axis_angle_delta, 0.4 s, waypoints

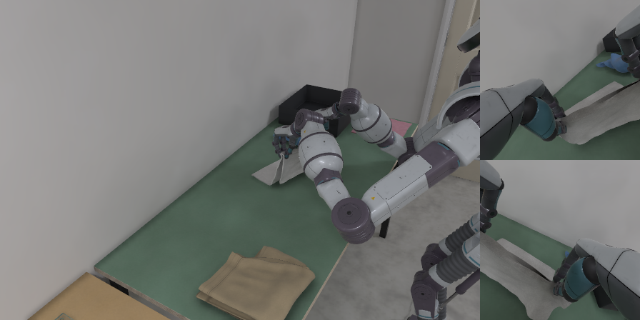R 667 -32 987, 10 -4 -99, 96 -27 10, 1, tips 20 40 154, 30 62 155, 3 60 154. L 723 183 992, 11 -4 -99, -96 26 -12, 0, tips 21 -43 154, 30 -63 155, 8 -62 154. Base. Camera 24 1566 1905, 47 -71 -52, -84 -54 -2

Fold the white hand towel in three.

right position: 2.1 -0.8 1.4; rotation: -0.16 -0.85 0.51 0.6; gripper: 0.0; thumb: 0.6 4.2 -1.7; index: -0.2 -2.5 -1.2; middle: 0.3 -1.0 -0.6
left position: 1.9 -0.5 1.6; rotation: -0.13 -0.95 0.29 0.5; thumb: 0.5 -3.9 -1.7; index: -0.2 2.4 -1.2; middle: -0.1 1.1 -0.7
base: 0.0 -0.1 0.0
